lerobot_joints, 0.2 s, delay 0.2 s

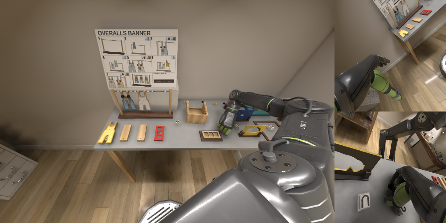R joints 47 82 -71 67 118 -95 -142, 270 -549 -4, -1 -1 -100, -52 85 0, 13, tips 17 27 106, 18 67 108, 6 43 74, -10 40 66, -21 39 60. L joints 137 107 -108 104 106 -89 -32, 327 482 240, 0 -1 -100, -81 58 -1, 96, tips 15 12 123, 21 -106 124, 4 -106 125, -13 -107 122, -28 -104 102. Torso joints 439. Base. Head -30 44. Camera 92 -40 562, 63 -36 -69, -49 -87 0
{"right_j1.pos": 46.8, "right_j2.pos": 82.4, "right_j3.pos": -71.2, "right_j4.pos": 67.1, "right_j5.pos": 117.9, "right_j6.pos": -95.0, "right_j7.pos": -142.4, "right_grip.pos": 14, "right_thumb_x.pos": 17.1, "right_thumb_y.pos": 26.9, "right_thumb_z.pos": 106.4, "right_index_x.pos": 17.5, "right_index_y.pos": 66.9, "right_index_z.pos": 107.9, "right_middle_x.pos": 5.8, "right_middle_y.pos": 43.2, "right_middle_z.pos": 74.0, "right_ring_x.pos": -10.1, "right_ring_y.pos": 40.0, "right_ring_z.pos": 66.4, "right_little_x.pos": -21.3, "right_little_y.pos": 39.4, "right_little_z.pos": 59.8, "left_j1.pos": 136.9, "left_j2.pos": 106.5, "left_j3.pos": -107.7, "left_j4.pos": 104.1, "left_j5.pos": 106.1, "left_j6.pos": -88.6, "left_j7.pos": -31.9, "left_grip.pos": 100, "left_thumb_x.pos": 15.0, "left_thumb_y.pos": 12.0, "left_thumb_z.pos": 123.1, "left_index_x.pos": 21.1, "left_index_y.pos": -105.6, "left_index_z.pos": 124.2, "left_middle_x.pos": 4.0, "left_middle_y.pos": -106.2, "left_middle_z.pos": 125.3, "left_ring_x.pos": -12.5, "left_ring_y.pos": -106.9, "left_ring_z.pos": 121.5, "left_little_x.pos": -28.1, "left_little_y.pos": -104.4, "left_little_z.pos": 102.2, "t1.pos": 439.1, "forward.pos": 0.0, "left.pos": 0.0, "turn_left.pos": 0.0, "pan.pos": -29.6, "tilt.pos": 44.0}

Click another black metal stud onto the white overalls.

{"right_j1.pos": 46.8, "right_j2.pos": 82.6, "right_j3.pos": -71.1, "right_j4.pos": 67.3, "right_j5.pos": 117.9, "right_j6.pos": -95.1, "right_j7.pos": -142.3, "right_grip.pos": 5, "right_thumb_x.pos": 17.1, "right_thumb_y.pos": 31.7, "right_thumb_z.pos": 106.3, "right_index_x.pos": 17.6, "right_index_y.pos": 58.5, "right_index_z.pos": 107.9, "right_middle_x.pos": 5.7, "right_middle_y.pos": 43.4, "right_middle_z.pos": 73.6, "right_ring_x.pos": -10.2, "right_ring_y.pos": 40.2, "right_ring_z.pos": 65.6, "right_little_x.pos": -21.0, "right_little_y.pos": 39.5, "right_little_z.pos": 60.0, "left_j1.pos": 136.9, "left_j2.pos": 106.5, "left_j3.pos": -107.7, "left_j4.pos": 104.1, "left_j5.pos": 106.1, "left_j6.pos": -88.6, "left_j7.pos": -31.9, "left_grip.pos": 100, "left_thumb_x.pos": 15.0, "left_thumb_y.pos": 12.0, "left_thumb_z.pos": 123.1, "left_index_x.pos": 21.1, "left_index_y.pos": -105.6, "left_index_z.pos": 124.2, "left_middle_x.pos": 4.0, "left_middle_y.pos": -106.2, "left_middle_z.pos": 125.3, "left_ring_x.pos": -12.5, "left_ring_y.pos": -106.9, "left_ring_z.pos": 121.5, "left_little_x.pos": -28.1, "left_little_y.pos": -104.4, "left_little_z.pos": 102.2, "t1.pos": 439.0, "forward.pos": -0.1, "left.pos": 0.0, "turn_left.pos": 0.0, "pan.pos": -29.6, "tilt.pos": 43.9}
